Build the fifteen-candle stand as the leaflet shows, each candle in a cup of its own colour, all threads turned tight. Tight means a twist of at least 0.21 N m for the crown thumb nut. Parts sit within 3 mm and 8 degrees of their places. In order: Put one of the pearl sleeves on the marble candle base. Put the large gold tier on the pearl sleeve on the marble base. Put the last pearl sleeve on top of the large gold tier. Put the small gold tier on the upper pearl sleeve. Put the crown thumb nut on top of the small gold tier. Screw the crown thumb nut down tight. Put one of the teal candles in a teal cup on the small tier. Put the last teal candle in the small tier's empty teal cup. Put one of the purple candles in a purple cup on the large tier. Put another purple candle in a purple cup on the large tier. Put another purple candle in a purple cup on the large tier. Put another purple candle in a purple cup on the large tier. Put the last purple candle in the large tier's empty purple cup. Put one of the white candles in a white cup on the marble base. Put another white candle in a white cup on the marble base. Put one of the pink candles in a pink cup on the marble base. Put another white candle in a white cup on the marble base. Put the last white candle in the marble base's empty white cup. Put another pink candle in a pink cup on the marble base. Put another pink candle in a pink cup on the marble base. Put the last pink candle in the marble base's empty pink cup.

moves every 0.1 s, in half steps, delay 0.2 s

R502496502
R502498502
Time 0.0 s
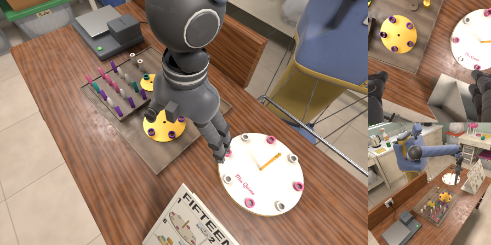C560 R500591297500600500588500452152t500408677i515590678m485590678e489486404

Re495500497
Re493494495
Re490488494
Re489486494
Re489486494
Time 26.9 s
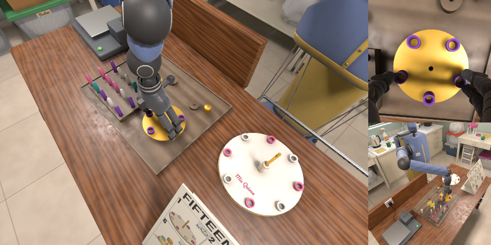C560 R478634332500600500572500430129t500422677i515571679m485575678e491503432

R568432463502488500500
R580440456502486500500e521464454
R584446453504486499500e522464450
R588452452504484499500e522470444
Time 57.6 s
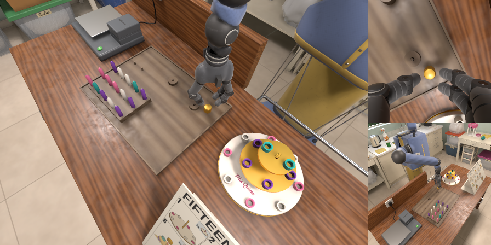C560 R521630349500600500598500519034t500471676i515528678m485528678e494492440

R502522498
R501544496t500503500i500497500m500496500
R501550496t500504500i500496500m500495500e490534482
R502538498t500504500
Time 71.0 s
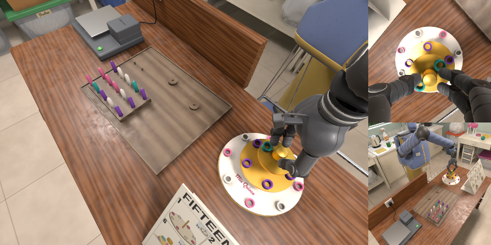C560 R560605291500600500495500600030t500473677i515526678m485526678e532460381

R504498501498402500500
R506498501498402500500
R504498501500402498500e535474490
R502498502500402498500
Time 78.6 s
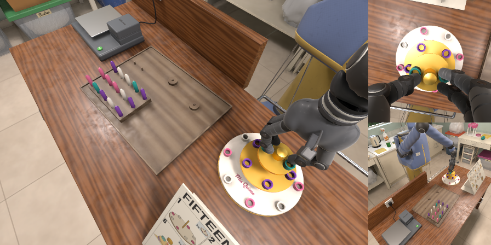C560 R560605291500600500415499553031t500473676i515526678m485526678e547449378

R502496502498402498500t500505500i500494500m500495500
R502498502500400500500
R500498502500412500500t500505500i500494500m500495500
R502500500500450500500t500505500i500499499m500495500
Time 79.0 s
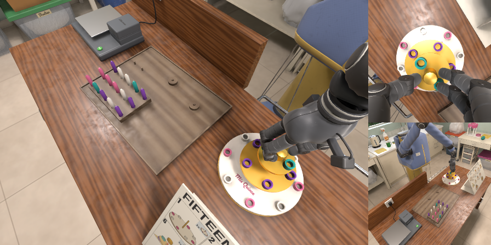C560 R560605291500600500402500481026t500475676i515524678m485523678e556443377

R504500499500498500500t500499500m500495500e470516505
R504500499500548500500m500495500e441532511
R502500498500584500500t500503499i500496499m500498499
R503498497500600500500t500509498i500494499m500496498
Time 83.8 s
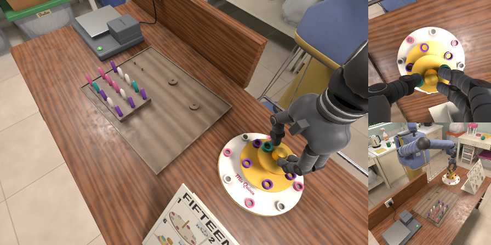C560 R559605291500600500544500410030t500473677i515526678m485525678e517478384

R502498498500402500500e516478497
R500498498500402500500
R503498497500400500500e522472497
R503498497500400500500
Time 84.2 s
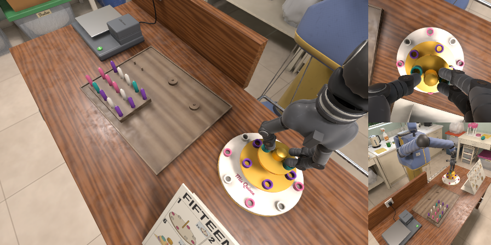C560 R559604291500600500593500462031t500472677i515526678m485526678e520473384

R503496497500402500500e524470497
R502498500500400498500
R502498500500400498500e526470496
R504498499500402500500
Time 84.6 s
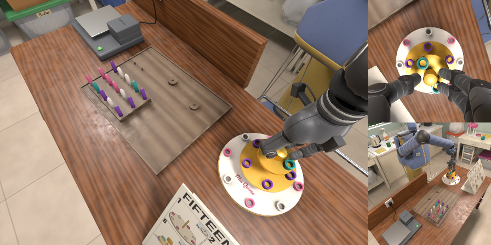C560 R559604291500600500593500536031t500472677i515526678m485526678e526467383

R506498499500400500500e531470491
R504498499500400498500
R502498500500400498500e530472495
R502498500498400500500
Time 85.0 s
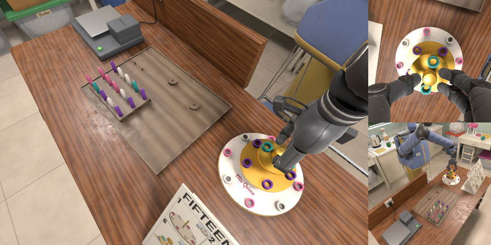C560 R559605291500600501544500590031t500472677i515526678m485526678e533460381

R506498499498400500500e535472492
R504496501500400498500
R504498501500400498500e537474490
R504498499500402500500
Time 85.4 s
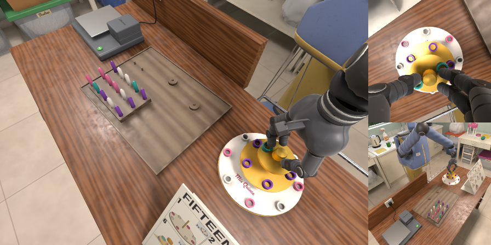C560 R560605291500600500470500595031t500472677i515526678m485526678e541453380

R504498501500402500500
R504498501500400498500e537478490
R502498502500400498500
R502498502500400498500t500501500i500499500
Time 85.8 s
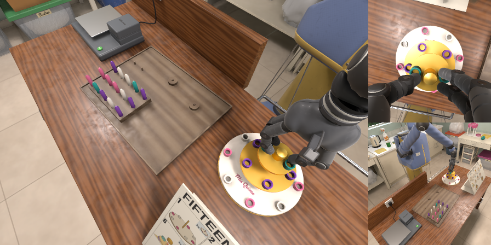C560 R560605291500600500413500550031t500472677i515526678m485526678e550446378

R500498502500400498500t500505500i500495500m500496500e543480489
R500498502498398500500
R502498502498420500500t500505500i500495500m500496500
R502498502500462500500t500505500i500495500m500496500e499502496
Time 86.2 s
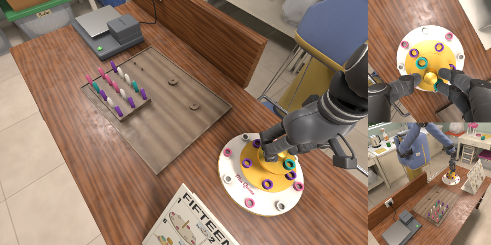C560 R560605291500600500403500476026t500475677i515524678m485524678e561441375

R502500500500512500500t500501500i500499500m500496501e456522506
R502500498500562500500i500500499m500496500
R502500498500592500500t500502499i500498499m500499500
R503500497500600502500t500506498i500495499m500499499
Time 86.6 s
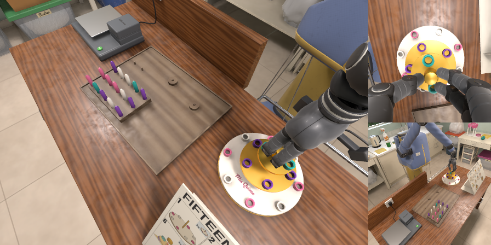C560 R560605291500600500407500462021t500478677i515522679m485520678e555444377

R503498497500600502500t500510497i500493498m500496498
R502498498500600502500t500513496i500492498m500494498
R500498498500600500500e458532505
R500500498500600500500
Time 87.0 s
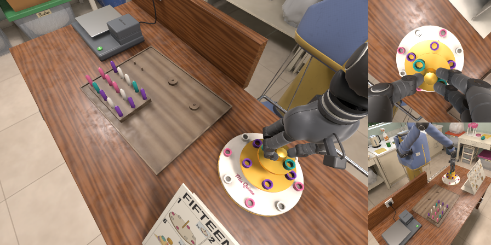C560 R560605291500600500406500535019t500478677i515521678m485518677e544450379

R500498498500600502500
R498500498502600502500i500492497e466534501
R498500500502600502500
R498500500500600502500t500507498i500496499m500499500
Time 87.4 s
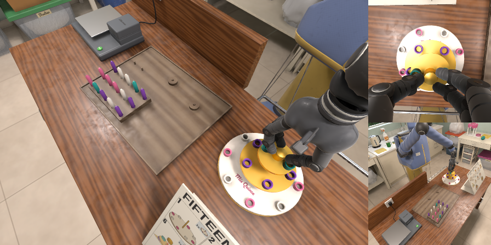C560 R560605290500600499455501589017t500479677i515520678m485517677e536456381

R498500500500600502500t500506498i500497499m500501500e466536503
R498500502502600502500
R500502502502600502500e469536501
R501502504500600502500i500499500m500497499
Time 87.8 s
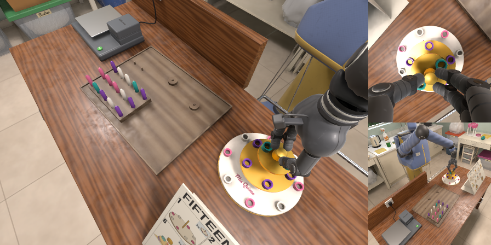C560 R559604290500600499529500596017t500479677i515519677m485518678e529463382

R501502504500600502500e471534500
R503502503502600502500
R503502503502600500500
R502502502500600500500e476536501
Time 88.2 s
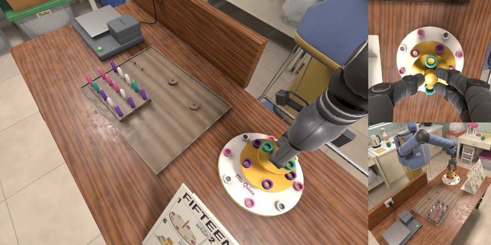C560 R559604291500600499587501550017t500480676i515519678m485519678e523470383

R502502502502600502500
R505500503502598502500
R504502501500596500500e487520499
R504502501500592500500
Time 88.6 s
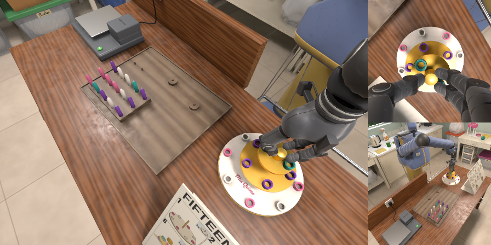C560 R559604291500600500597500477017t500480676i515519678m485520678e517477384

R504500501502588502500e489522496
R504502499502590502500
R504502501500594502500e483532498
R504500501500596500500
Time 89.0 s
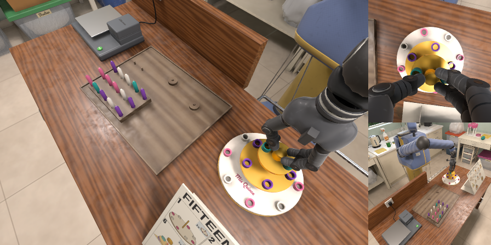C560 R559604291500600500560500420016t500481676i515519678m485520678e515481384

R506502499500594500500e485530497
R504502499500594502500t500503499i500497499m500495499
R506500499500594502500e489528496
R504500499500586500500m500496499
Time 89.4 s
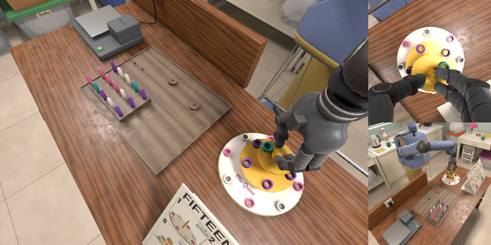C560 R559604292500600500493500400016t500481676i515519678m485519678e512487384

R504502499500552500500
hold
hold
R502500500i500499500m500497499
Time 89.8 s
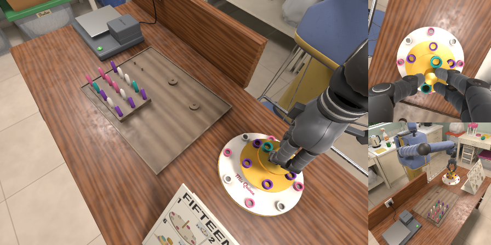C560 R560604292500600500446500416016t500480676i515519677m485518678e510491384

Rt500502500m500499500e506488499
R502500500500492500500t500499500i500501500m500501500e512478497
R502498500500460500500t500498500i500502500m500502500e512474499
R502500500500424500500t500497500i500503500m500503500
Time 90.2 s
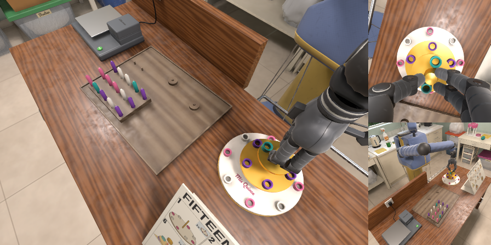C560 R560604291500600500446500416017t500480677i515519678m485518678e511488384

R502500500500406500500t500496500i500504500m500504500e514476499
R502500500500402500500t500495500i500505500m500505500
R502496500500402500500i500505500m500504500e516472500
R502498500500406500500i500502500m500503500
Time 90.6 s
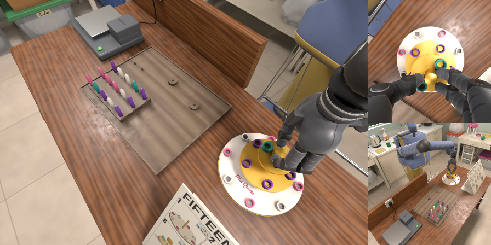C560 R559605291500600500499500400024t500476677i515523678m485522678e514482384

R502496500500406500500e518472498
R500498500500404500500
R502498498500400500500e520472498
R502498498500400500500
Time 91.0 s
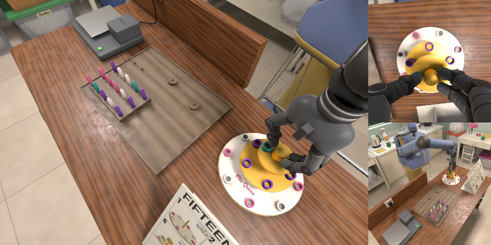C560 R559605291500600500566500424030t500473677i515526678m485526678e519476384

R502496498500400500500e524470497
R502498498500400498500
R503498497500402498500e523470495
R502498498500400500500
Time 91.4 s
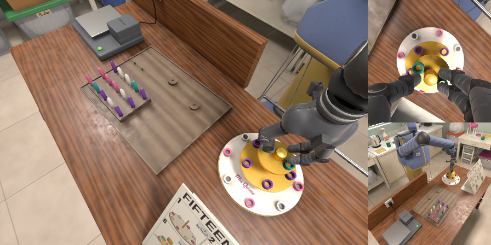C560 R559604291500600500599500490031t500473677i515526678m485526678e524469383

R502498500500400500500e529470494
R504498499500400500500
R504496499500400498500e530472495
R504498499500402498500
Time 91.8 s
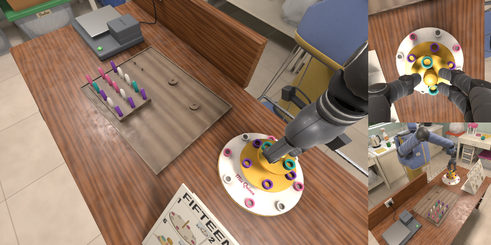C560 R559605291500600501579500561031t500473677i515526678m485526678e531462382

R504498499498402500500e531472493
R504498499498400500500
R504498499500400498500e535472492
R506498501500400498500
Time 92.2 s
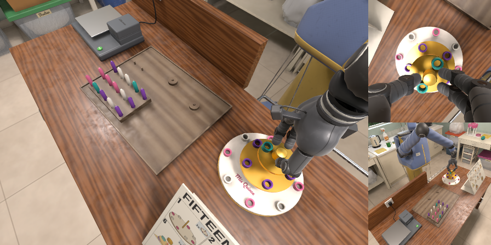C560 R559605291500600500517500599031t500473677i515526678m485526678e538455381

R504498501500400500500
R502498502500400500500e539474489
R502498502500402498500
R502498502500402498500
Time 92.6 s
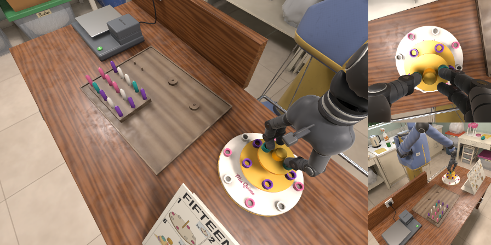C560 R560605291500600500444500583031t500473677i515526678m485526678e547449378

R502498502500400500500e542476487
R504498501498398500500
R502496500500398498500t500505500i500496500m500496500e546478488
R502498502500396498500
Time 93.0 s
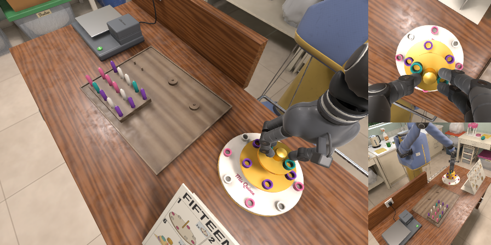C560 R560605291500600500402499522031t500473677i515526678m485526678e556443376

R502498502500404498500t500505500i500496500m500496500
R502498502500444500500t500505500i500496500m500496500
R502500500500492500500t500505500i500501500m500496500e472514504
R502500500500544500500t500500499m500496500e409542522
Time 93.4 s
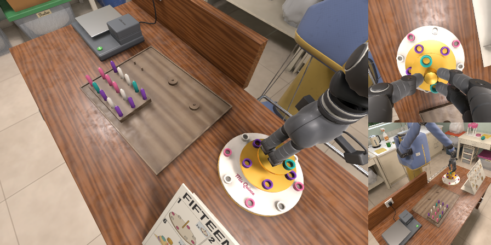C560 R560605291500600500412500453022t500478677i515522678m485522678e565439374

R500500500500582500500t500502499i500499500m500500501e398550522
R500500498500598502500t500505498i500495499m500498499
R503498495500602502500t500507498m500498499
R503500495500602502500
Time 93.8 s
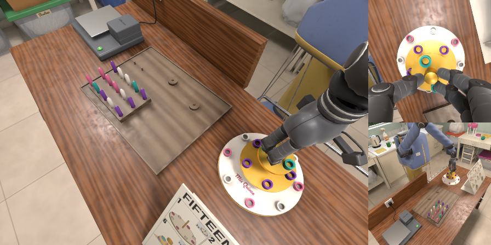C560 R560605291501600500401501489020t500478677i515523678m485519678e549447378

R501500496500602502500e460534505
R500500498500602502500
R498500498500602502500
R498500498500602502500e464534502
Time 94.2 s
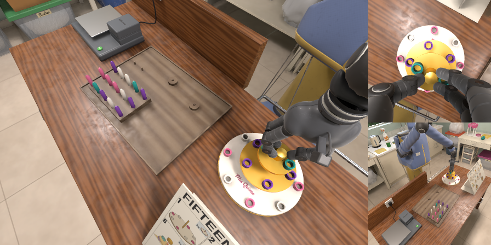C560 R560605291500600500420501560017t500480676i515521678m485518677e539454381

R498500500502602502500m500499499
R498500500502602502500
R498502500502602502500e467536501
R498500502500600502500i500499500m500499500
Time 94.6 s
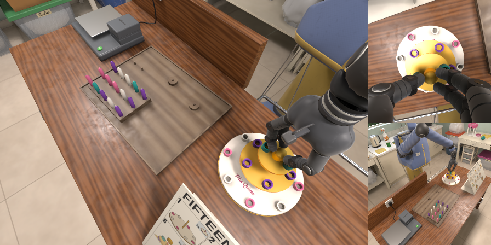C560 R560604290501600500483500599017t500480677i515520677m485518677e531461382

R499500504500602502500
R501500504502602502500e471536498
R500502502502602502500
R502502502502602502500e475536497
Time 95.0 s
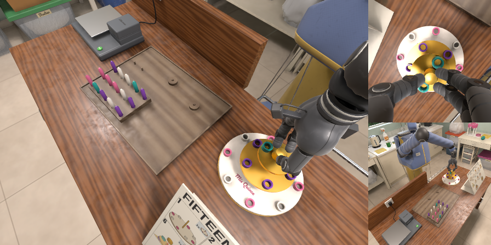C560 R559604290500600499555501584016t500480676i515519677m485518677e525468383

R503502503502600502500i500499500
R503502503502600502500e475536499
R503502503500600500500
R503502503500596500500t500504499i500499499e480532500
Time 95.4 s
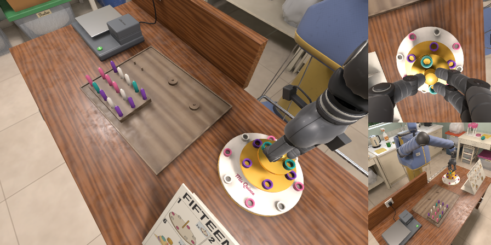C560 R559604291500600500597500524016t500481676i515519677m485518677e519475384

R505500503502590500500e495514495
R504500501502592502500e495514495
R504500501502594502500
R504502501500596500500e483532498
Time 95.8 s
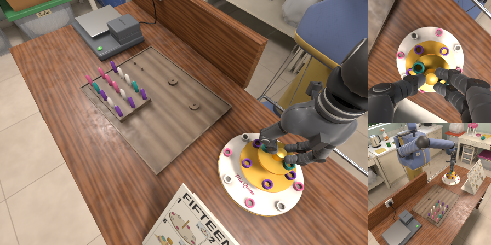C560 R559604291500600500590500456015t500481676i515519677m485519677e517478384

R504502501500596500500m500497499
R506500501500598500500m500496499
R506502499500598502500e485534495
R506500499502596502500
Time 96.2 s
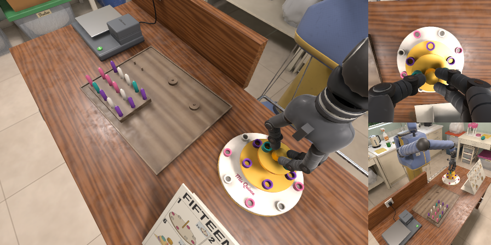C560 R559604292500600500539500408015t500482676i515519677m485519677e513485385

R506500499502596500500e489530494
R505500497500596500500
R504500499500572502500
R504502499500534500500m500499499
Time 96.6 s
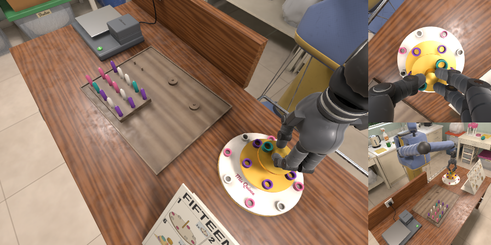C560 R559604292500600500468500405015t500481676i515519677m485518677e510491384

hold
hold
R503500497t500502499m500499500e506488499
R503498497500496502500t500501500e516468499
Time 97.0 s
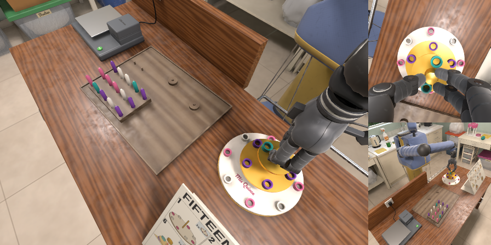C560 R560604292501600500447500415014t500481676i515519677m485518677e509492384

R504498499500470502500t500499500i500501500m500501500e520458500
R502500500500440500500t500498500i500503500m500503500e517464502
R502500500500422500500t500496500i500504500m500504500
R500498500500412500500t500495500i500505500m500505500e511476504
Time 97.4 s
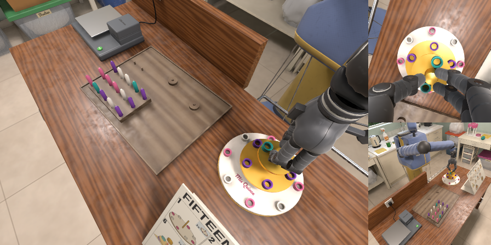C560 R560604292500600500461500408016t500480676i515519677m485518677e514484384

R500498500500406498500t500494500i500504501m500506501
R500498500500402498500e515474503
R502498498500404500500e510484500
R502496498500410500500
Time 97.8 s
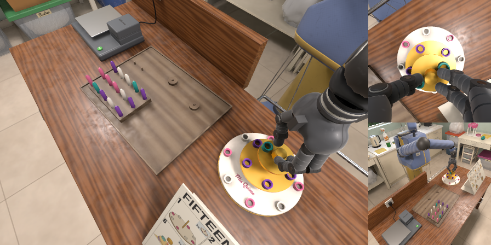C560 R559605292500600500527500404028t500474676i515524677m485524677e517478384

R502498498500414500500i500501500
R502498500500410500500
R502498500500404500500e518474498
R502498498500404498500
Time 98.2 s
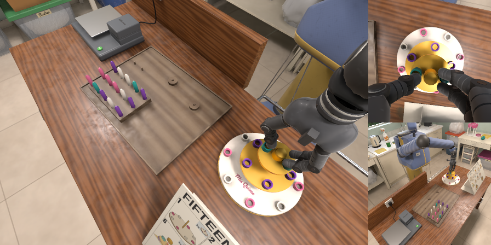C560 R559605291500600500582500443030t500473676i515525678m485525678e519475384

R502498498500404498500t500504500i500496500m500496500e522470497
R502498498500402500500
R504496499498412500500t500504500m500496500
R504500499500448500500t500504500i500496500m500496500
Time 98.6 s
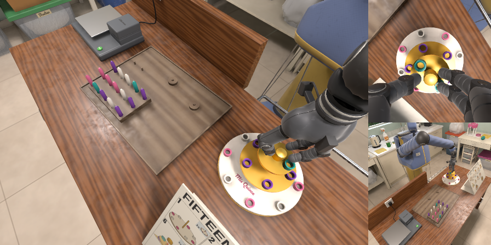C560 R559605291500600501599500512027t500475676i515524678m485524678e525468383

R502500500500492500500t500504500m500496500e502500498
R502500500500544500500t500499500i500496500m500496500e488514501
R502498502500582500500i500496500m500501500
R502500502500596502500i500496501e470536505
